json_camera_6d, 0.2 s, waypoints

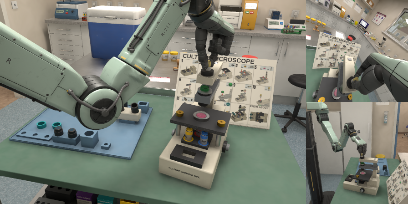R 168 -120 729, 1 87 50, 81 -30 50, 0, tips 20 43 148, 22 69 150, 8 53 77, -13 51 69. Camera 561, 3 -89 -45
{"arm": {"position": [0.168, -0.120, 0.729], "rotation": [-0.585, -0.401, 0.705, 0.811, -0.301, 0.502], "gripper": 0.000, "thumb": [0.020, 0.043, 0.148], "index": [0.022, 0.069, 0.150], "middle": [0.008, 0.053, 0.077], "ring": [-0.013, 0.051, 0.069]}}

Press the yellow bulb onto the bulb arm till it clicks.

{"arm": {"position": [0.168, -0.101, 0.740], "rotation": [-0.585, -0.401, 0.705, 0.811, -0.294, 0.506], "gripper": 0.000, "thumb": [0.025, 0.079, 0.130], "index": [0.028, 0.034, 0.131], "middle": [0.008, 0.053, 0.077], "ring": [-0.013, 0.051, 0.068]}}
